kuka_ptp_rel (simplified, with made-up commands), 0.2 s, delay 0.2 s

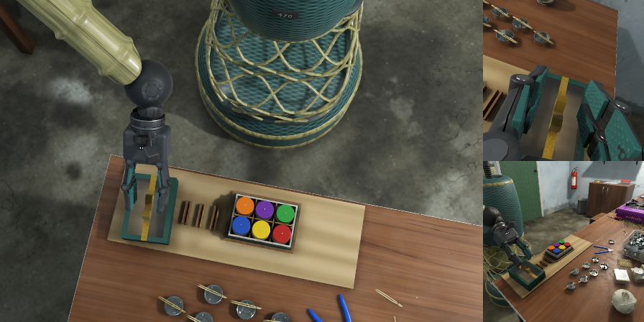R joints 154 42 25 141 42 48 111, 652 -210 112, 79 5 -61, 6 -100 0, 47. Torso joints 399. Camera 823 3 1236, -24 -4 -97, -16 99 0

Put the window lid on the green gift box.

PTP_REL {A1 0.05, A2 0.07, A3 -0.04, A4 0.04, A5 -0.03, A6 0.00, A7 -0.02}
